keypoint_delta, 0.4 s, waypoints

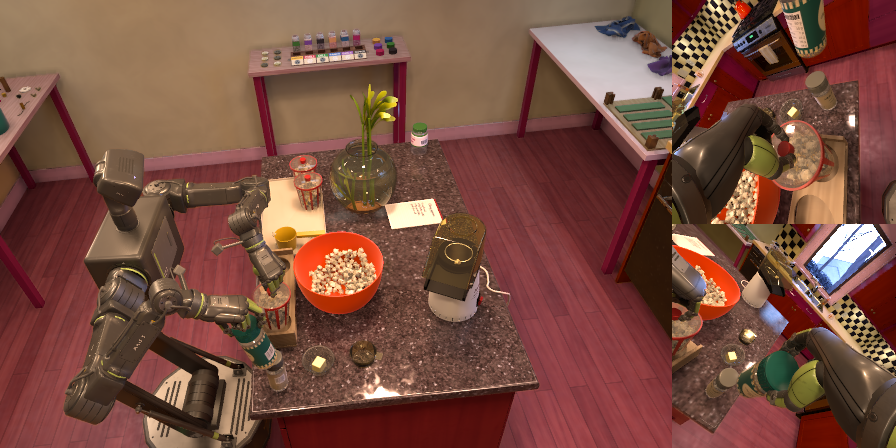R -292 1017 786, 21 98 0, 95 -20 25, 57, tips 15 10 124, 24 82 126, 6 82 126, -10 43 56, -22 41 51. L -274 1153 1016, -1 100 -1, -65 0 76, 9, tips 14 -30 124, 16 -62 125, 6 -46 63, -11 -43 56, -22 -42 50. Base. Camera 2267, -5 66 75, 100 7 0

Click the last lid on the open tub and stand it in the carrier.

R500500500515496503485503495t502533493i497484498m500483496r499500500l500500500 L499503499506500494494500507t502484495i502515495m500500500r500500500l500500500 B500500500
